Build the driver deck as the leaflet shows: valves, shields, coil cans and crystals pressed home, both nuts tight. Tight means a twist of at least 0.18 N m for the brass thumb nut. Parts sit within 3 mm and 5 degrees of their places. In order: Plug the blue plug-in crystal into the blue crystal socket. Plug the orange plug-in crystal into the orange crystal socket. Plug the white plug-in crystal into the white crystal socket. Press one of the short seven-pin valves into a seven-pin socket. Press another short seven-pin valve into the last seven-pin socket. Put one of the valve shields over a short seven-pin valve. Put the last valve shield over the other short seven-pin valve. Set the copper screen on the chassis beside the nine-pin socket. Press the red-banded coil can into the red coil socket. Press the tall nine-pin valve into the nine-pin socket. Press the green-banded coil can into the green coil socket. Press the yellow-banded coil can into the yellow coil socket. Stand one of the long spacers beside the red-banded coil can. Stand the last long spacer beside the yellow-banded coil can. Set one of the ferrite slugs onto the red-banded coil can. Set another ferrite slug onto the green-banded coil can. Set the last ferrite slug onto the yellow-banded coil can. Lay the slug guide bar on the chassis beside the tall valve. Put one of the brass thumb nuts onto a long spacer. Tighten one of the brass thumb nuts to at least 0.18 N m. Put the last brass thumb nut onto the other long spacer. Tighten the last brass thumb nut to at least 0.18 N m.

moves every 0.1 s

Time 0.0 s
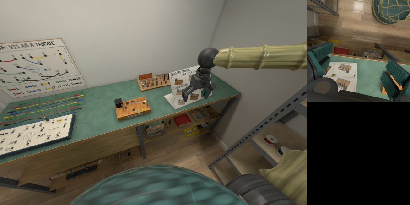C545 R564604365499600501402500481112e664524301

hold
R499500500 B505500505
B516500518
B530501534
R497502505 B543502548
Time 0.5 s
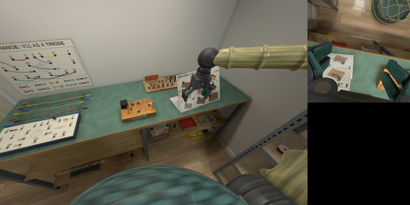C545 R563604365499600501402499481112e665524297

B552503557
R497500501 B555503561
B554503558
B548502552
B537502540
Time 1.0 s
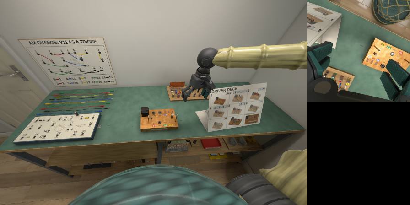C545 R563604365500600500402500481112e665523296

B523501525
R501497495
hold
hold
hold
